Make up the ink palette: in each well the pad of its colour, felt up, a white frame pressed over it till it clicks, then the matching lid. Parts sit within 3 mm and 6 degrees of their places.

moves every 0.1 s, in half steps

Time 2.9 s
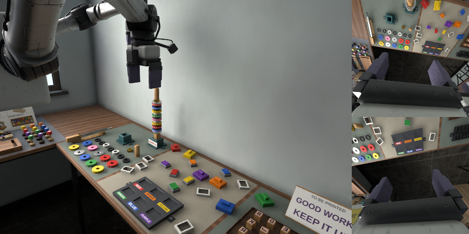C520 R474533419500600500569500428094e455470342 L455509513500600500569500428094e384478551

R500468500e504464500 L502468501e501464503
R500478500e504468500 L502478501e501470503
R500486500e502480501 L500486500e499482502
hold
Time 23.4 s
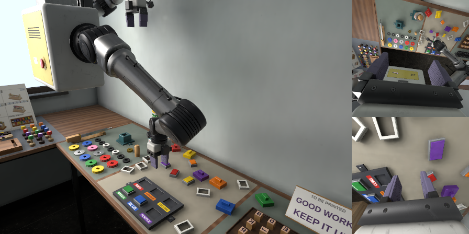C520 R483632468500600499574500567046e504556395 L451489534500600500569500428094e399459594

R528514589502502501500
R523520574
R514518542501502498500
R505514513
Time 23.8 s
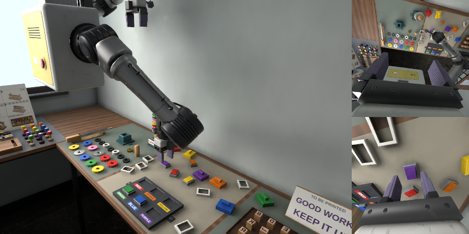C520 R488636484500600500575500566046e504564407 L451489534500600500569500428094e399459594

hold
R499504497
R500502500
R500502500
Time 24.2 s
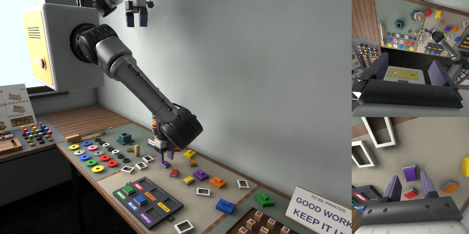C520 R488637484500600500575500566046e503565408 L451489534500600500569500428094e399459594

hold
hold
R500520500
R500536500500500500481
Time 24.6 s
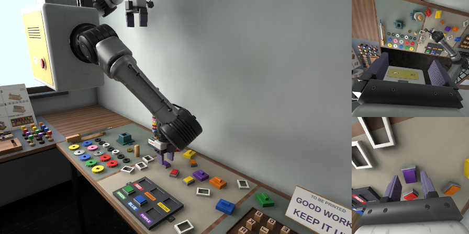C520 R488640484500600500575500566046e503566408 L451489534500600500569500428094e399459594

R497532501
R499518502
hold
R501502498
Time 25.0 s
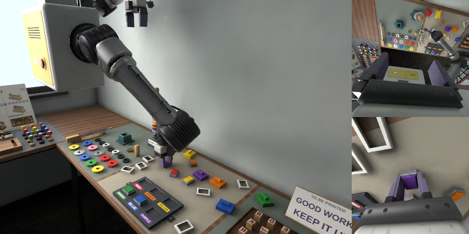C520 R488643484500600500575500566031e502567409 L451489534500600500569500428094e399459594

hold
hold
R497482481500500500496
R497464459500498500500
R496464432
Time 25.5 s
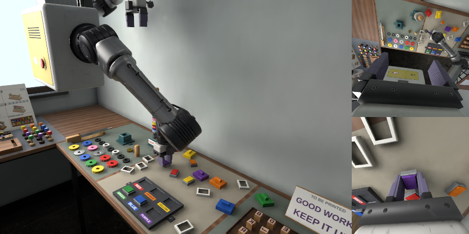C520 R487640480500600500575499566031e503564405 L451489534500600500569500428094e399459594

R492474411
R490482401
R491488399500498500500
R492490402
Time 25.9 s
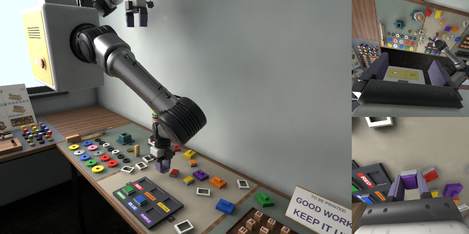C520 R486635459501600500574499567031e503550389 L451489534500600500569500428094e399459594

R490492401499498502500
R491496399
R491496399500498500500
R491498399
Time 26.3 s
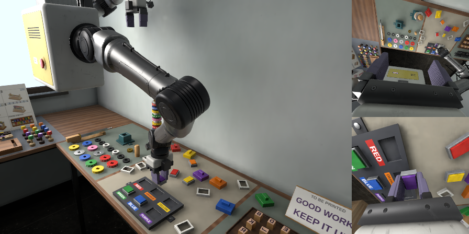C520 R484634437500600500574500568031e502534378 L451489534500600500569500428094e399459594

R491500399500498500500
R491500399
R492502402
R493508409498498499500
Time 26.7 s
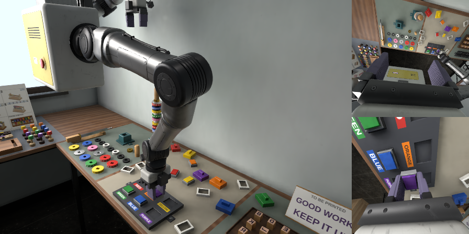C520 R482634415500600500573500568031e502520373 L451489534500600500569500428094e399459594

R492512422
R495514454
R498512484
R499510502
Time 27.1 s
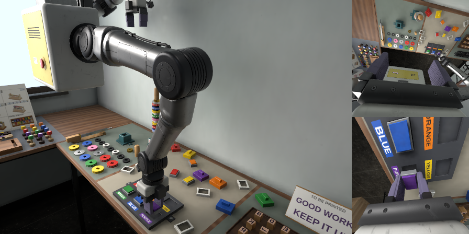C520 R481637403500600500572500569031e502518372 L451489534500600500569500428094e399459594

R501506503
hold
hold
hold
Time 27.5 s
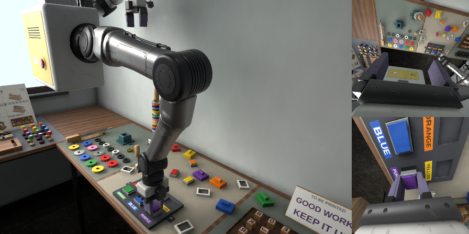C520 R481637404500600500572500569031e501519372 L451489534500600500569500428094e399459594

R499510502
R500520500
R500522500502500501500
R500516500502500501511
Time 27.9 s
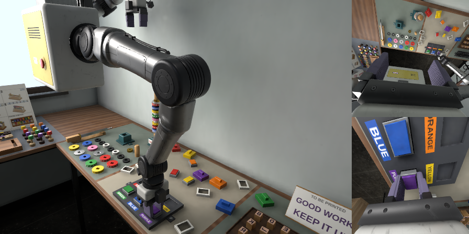C520 R481641404500600500572500569031e501522372 L451489534500600500569500428094e399459594

R500508500
hold
hold
hold
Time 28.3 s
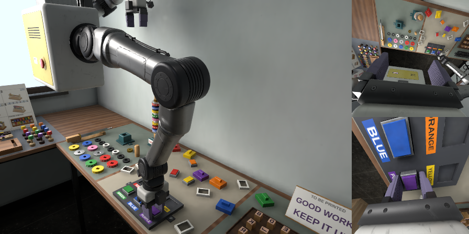C520 R481642404500600500572500569042e501523372 L451489534500600500569500428094e399459594

hold
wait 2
R504476511500496500500
R508456526500492500516
R516456551500486500500
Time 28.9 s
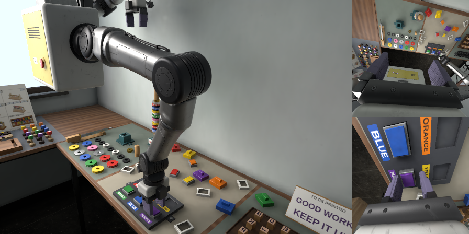C520 R482637406500600501570500571042e502519372 L451489534500600500569500428094e399459594

R521470575500484500500
R525480590500482500500
R527488596500480500500
R527494596500482500500
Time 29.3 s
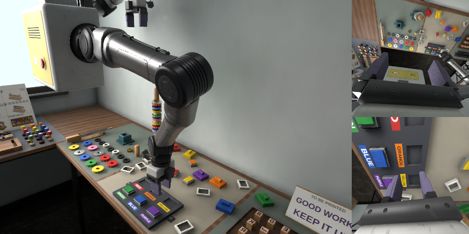C520 R487632425500600500560500580042e503523374 L451489534500600500569500428094e399459594

R528498594500482500500
R528500594500482500500
R528502594500482500500
R526506593500480500500
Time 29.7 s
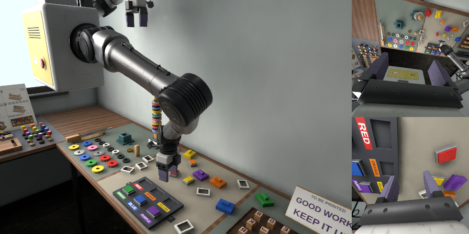C520 R493632446500600500548500588058e504537381 L451489534500600500569500428094e399459594

R527510591500482500500e515560555
R526514584500484500500
R522516572500486500500
R510518540500490500500
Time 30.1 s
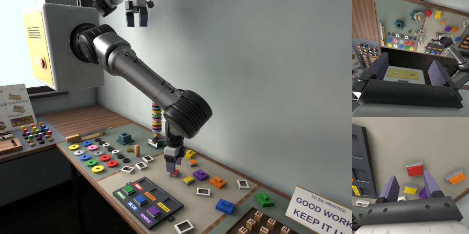C520 R498635464500600500536500593058e507549393 L451489534500600500569500428094e399459594

R501516512
R499510497
R501504498
hold
